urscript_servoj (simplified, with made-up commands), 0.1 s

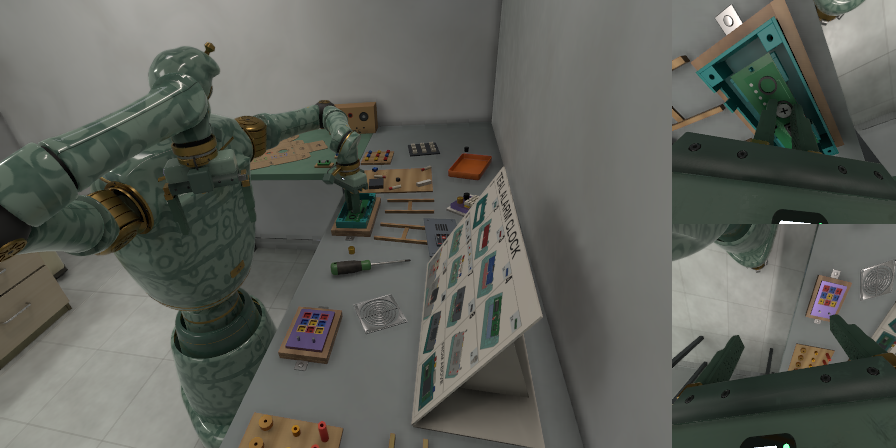R joints 147 49 -91 127 -90 121 -86, 346 -182 1081, -1 0 -100, 82 57 -1, 110. L joints 89 76 -80 135 118 -108 152, 389 306 842, 1 0 -100, -85 53 -1, 18. Torso joints 205. Base. Camera 820 -619 1404, -41 75 -51, 91 40 -12
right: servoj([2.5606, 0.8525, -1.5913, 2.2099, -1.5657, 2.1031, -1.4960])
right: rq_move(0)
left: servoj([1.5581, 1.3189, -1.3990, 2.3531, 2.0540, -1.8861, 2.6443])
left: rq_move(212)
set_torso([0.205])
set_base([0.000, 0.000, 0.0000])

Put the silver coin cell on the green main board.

right: servoj([2.5605, 0.8516, -1.5916, 2.2088, -1.5660, 2.1032, -1.4964])
left: servoj([1.5544, 1.3151, -1.4001, 2.3489, 2.0483, -1.8829, 2.6426])
left: rq_move(223)
set_base([0.000, 0.000, -0.0005])
